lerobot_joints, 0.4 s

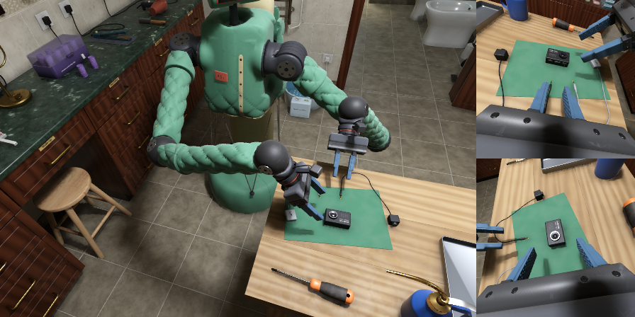R joints 74 -10 -60 79 -105 76 -13, 705 461 76, -3 66 -75, 100 5 0, 79. L joints -1 51 32 141 -127 90 23, 568 514 59, 81 1 -59, 2 -100 0, 29. Torso joints 451. Camera 1192 429 753, -64 -26 -73, -31 95 -7
{"right_j1.pos": 73.9, "right_j2.pos": -9.8, "right_j3.pos": -60.2, "right_j4.pos": 79.2, "right_j5.pos": -105.0, "right_j6.pos": 76.3, "right_j7.pos": -13.0, "right_grip.pos": 72, "left_j1.pos": -1.3, "left_j2.pos": 50.7, "left_j3.pos": 31.9, "left_j4.pos": 141.1, "left_j5.pos": -127.0, "left_j6.pos": 89.7, "left_j7.pos": 23.5, "left_grip.pos": 26, "t1.pos": 451.5}

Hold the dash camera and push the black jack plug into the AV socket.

{"right_j1.pos": 72.7, "right_j2.pos": -12.5, "right_j3.pos": -62.4, "right_j4.pos": 75.6, "right_j5.pos": -106.8, "right_j6.pos": 73.4, "right_j7.pos": -13.6, "right_grip.pos": 61, "left_j1.pos": -1.0, "left_j2.pos": 52.7, "left_j3.pos": 28.9, "left_j4.pos": 137.5, "left_j5.pos": -125.0, "left_j6.pos": 90.6, "left_j7.pos": 22.3, "left_grip.pos": 19, "t1.pos": 451.4}
